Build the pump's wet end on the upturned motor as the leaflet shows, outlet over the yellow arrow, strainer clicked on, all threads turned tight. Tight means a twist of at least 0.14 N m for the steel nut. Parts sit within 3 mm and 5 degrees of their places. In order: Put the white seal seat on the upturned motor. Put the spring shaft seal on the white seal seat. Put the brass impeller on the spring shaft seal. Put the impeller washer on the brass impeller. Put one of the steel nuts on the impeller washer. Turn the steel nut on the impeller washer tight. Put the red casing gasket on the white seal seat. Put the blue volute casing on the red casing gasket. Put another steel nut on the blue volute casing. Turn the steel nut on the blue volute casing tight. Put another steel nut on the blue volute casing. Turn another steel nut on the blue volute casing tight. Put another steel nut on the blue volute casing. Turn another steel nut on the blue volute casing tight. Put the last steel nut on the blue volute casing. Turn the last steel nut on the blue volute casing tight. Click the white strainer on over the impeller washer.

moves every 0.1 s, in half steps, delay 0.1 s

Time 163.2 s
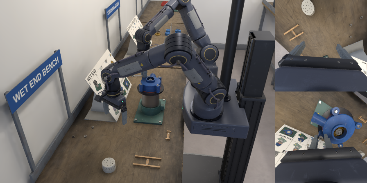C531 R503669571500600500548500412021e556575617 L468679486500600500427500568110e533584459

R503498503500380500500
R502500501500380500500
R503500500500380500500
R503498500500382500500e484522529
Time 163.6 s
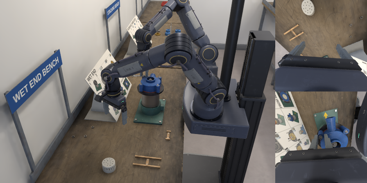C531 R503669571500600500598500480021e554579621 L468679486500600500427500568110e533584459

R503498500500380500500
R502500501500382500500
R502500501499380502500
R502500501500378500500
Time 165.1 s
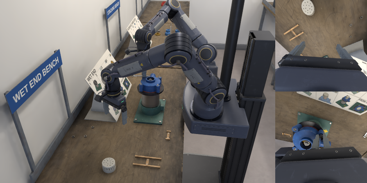C531 R503669571500600500482500598012e546591634 L468679487500600500427500568110e533584459

R503500500500596500500
R503500500500618500500
R503500500500620500500
R504500501500620500500e515478479
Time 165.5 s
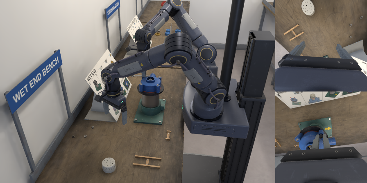C531 R503669571500600500536500593012e548587630 L468679486500600500427500568110e533584459

R503500503500618500500
R505500504500618500500
R505500504500620500500
R505500504501622498500
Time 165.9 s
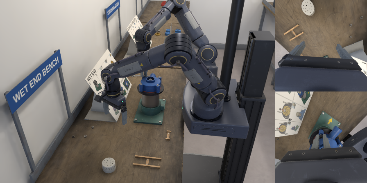C531 R503669570500600499594501533012e552582625 L468679486500600500427500568110e533584459

R507500504501620498500
R507500504501622498500
R509500505501620498500e508488481
R510500503500620497500
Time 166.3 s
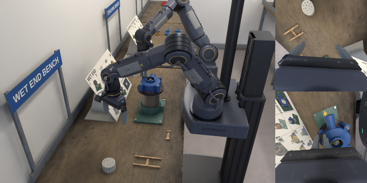C531 R502669571499600500586501448012e555577620 L468679486500600500427500568110e533584459

R510500503500622497500
R512500502500620497500
R512500502500620497500
R512500502500620497500
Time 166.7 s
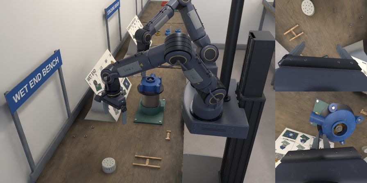C531 R502669571498600500516500401012e557575615 L468679486500600500427500568110e533584459

R511500499500618497500
R511500499498620496500
R511500499498618496500
R510500498500620497500
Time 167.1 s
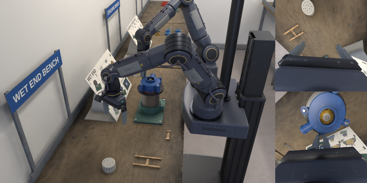C531 R502669571499600500434499425012e560572610 L468679487500600500427500568110e533584459

R510500498500620497500
R508500496498620499500e504494480
R508500496498610499510
R508500496498570499509
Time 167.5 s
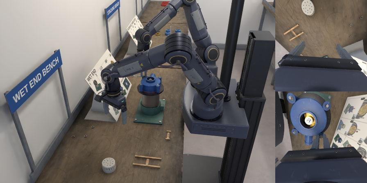C531 R503669571499600500400499502012e562570605 L468679487500600500427500568110e533584459

R505500497498526499500
hold
hold
hold
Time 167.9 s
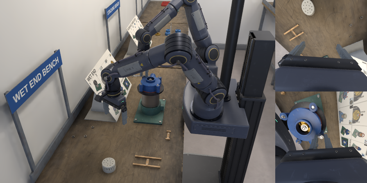C531 R503669571500600500406500534021e562570603 L468679486500600500427500568110e533584459

hold
hold
hold
R504498501500452500500
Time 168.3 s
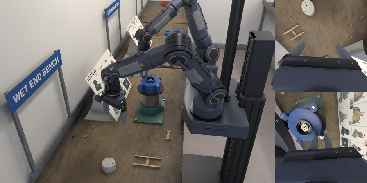C531 R503669571500600500406500533021e562570603 L468679486500600500427500568110e533584459

R504498501500404500500
R502498501500382500500
R502500501500380500500
R502500501500382500500
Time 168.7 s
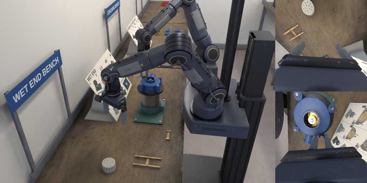C531 R503669571500600500405500468021e561571607 L468679486500600500427500568110e533584459

R504500501500380500500
R502498501500380500500
R502498501500382500500
R502498501500380500500e486516530
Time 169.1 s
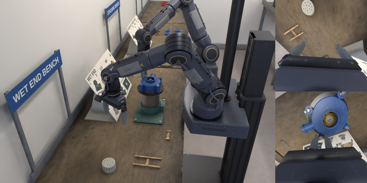C531 R503669571500600500463500407021e559573611 L468679486500600500427500568110e533584459

R504500501500380500500
R502500501500380500500
R503498500500382500500
R502498501500380500500
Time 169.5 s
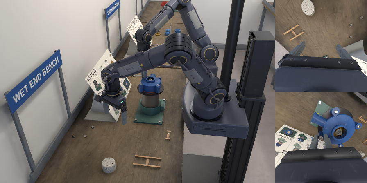C531 R503669571500600500548500412021e556576617 L468679486500600500427500568110e533584459

R503500500500382500500
R502500501500380500500
R502500501500380500500
R503498500500380500500e483522530
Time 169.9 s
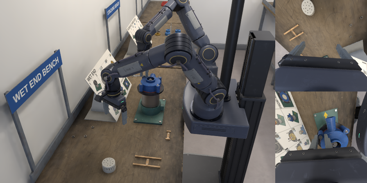C531 R503669571500600500598500481021e554579621 L468679486500600500427500568110e533584459

R503498500500382500500
R502500501500382500500
R502500501500382500500
R502498501500380500500
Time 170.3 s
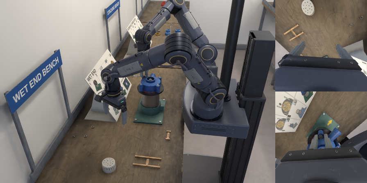C531 R503669571500600500578500562021e550583627 L468679486500600500427500568110e533584459

R503500500500380500500
R503500500500378500500
R503500500500386500479e481534526
R503498503500428500500
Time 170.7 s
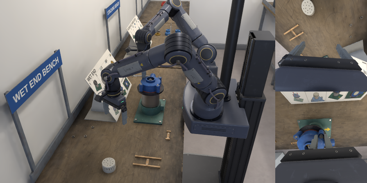C531 R503669571500600501502499600021e547588631 L468679486500600500427500568110e533584459

R503498503500474500500
R503498500
hold
hold
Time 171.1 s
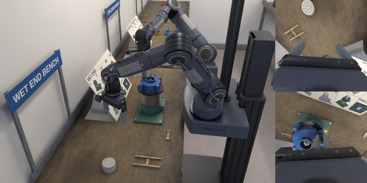C531 R503669571500600501481499598012e546591634 L468679487500600500427500568110e533584459

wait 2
R501500498499546502500
R501500498499594502500
R501500498499614502500
R502500501500614500500
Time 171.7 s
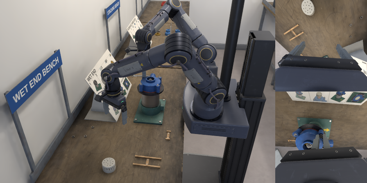C531 R503669571500600500514500599012e547589632 L468679487500600500427500568110e533584459

R502500501500614500500
R503500503500616500500
R503500503500616500500e512482482
R505500504500614500500
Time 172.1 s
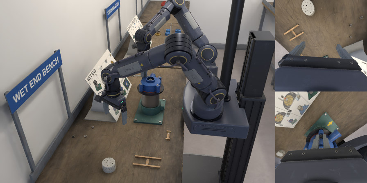C531 R503669570500600500583500556012e551583626 L468679486500600500427500568110e533584459

R505500504500616500500
R506500505500612500500
R508500506501616498500
R509500505501614498500
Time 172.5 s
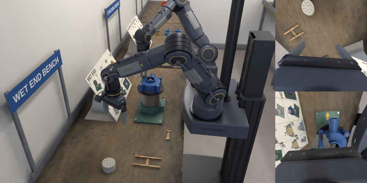C531 R502669570499600499597500477012e554579622 L468679486500600500427500568110e533584459

R509500505501616498500
R510500503501616498500
R512500505500616497500
R513500503500614497500e506490484
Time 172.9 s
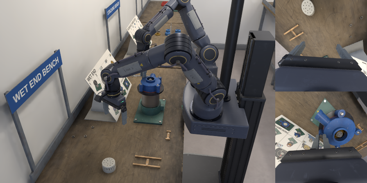C531 R502669571499600500547500412012e556576617 L468679486500600500427500568110e533584459

R512500502500614497500
R513500500500612497500
R513500500498616496500
R513500497498616496500
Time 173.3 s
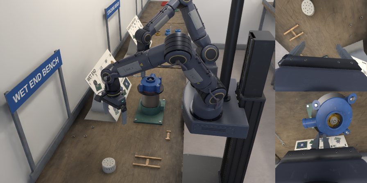C531 R502669571498600500467500405012e558573613 L468679487500600500427500568110e533584459

R513500497498616496500
R511500496498612499500
R511500496498614499500
R509500495497610497500
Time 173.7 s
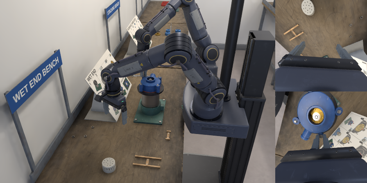C531 R502669572499600501408499461012e561571607 L468679487500600500427500568110e533584459

R509500495497588497500
R507500495498562499500
R507500495498542499500
R507500495498526499500
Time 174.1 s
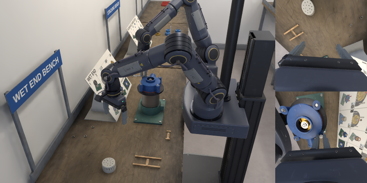C531 R503669572499600501403499525012e562570603 L468679487500600500427500568110e533584459

R507500495498512499500
hold
hold
R503498500500500500500
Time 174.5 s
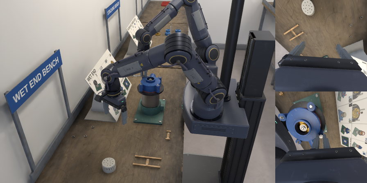C531 R503669572499600501407499537012e562569602 L468679487500600500427500568110e533584459

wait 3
R503498500500498500510
R503498500500498500509
hold
hold
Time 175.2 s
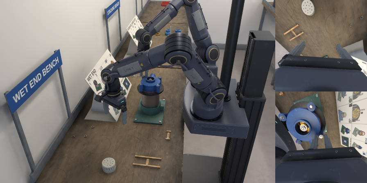C531 R503669571499600501407499537022e562569602 L468679486500600500427500568110e533584459

R502500501500486500500
R504500498498450499500
R505502497498418499500
R504500498500408500500
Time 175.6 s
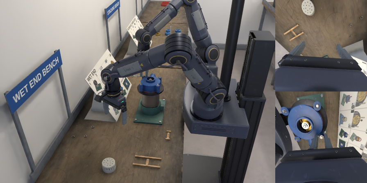C531 R503669571500600500401500514021e562570603 L468679486500600500427500568110e533584459

R503500500500404500500
R502498501500404500500
R502498501500418500479
R502498501500454500500
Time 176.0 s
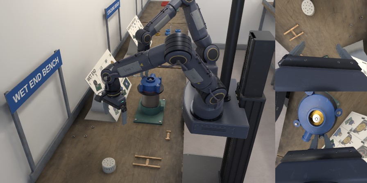C531 R503670571500600500414500448021e560571607 L468679486500600500427500568110e533584459

R502500501500486500500
hold
hold
hold
R505500504500544500500
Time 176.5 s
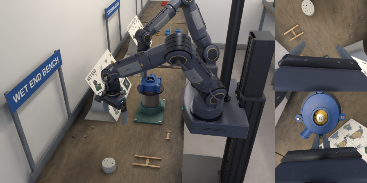C531 R503669571500600500422500438012e560571608 L468679486500600500427500568110e533584459

R505500504500588500500
R505500504500608500500
R506500502500606500500
R506500502501584498500
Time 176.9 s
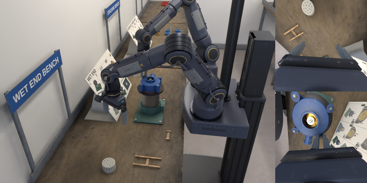C531 R503669571499600500400499491012e561570605 L468679486500600500427500568110e533584459

R507500504501558498500
R503498503500478500500
hold
hold
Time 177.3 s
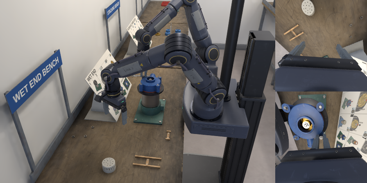C531 R503670571499600500400499504012e562570603 L468679486500600500427500568110e533584459

hold
hold
R503498503500500500513
hold
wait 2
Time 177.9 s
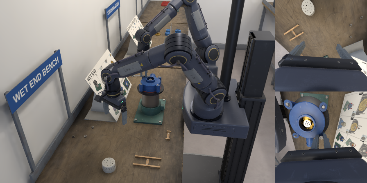C531 R503669571499600500400499503022e562570604 L468679486500600500427500568110e533584459

hold
hold
R503478500 L489506507501486498460
R505460504 L475516511505470497460
R506456518 L458528517509452495460
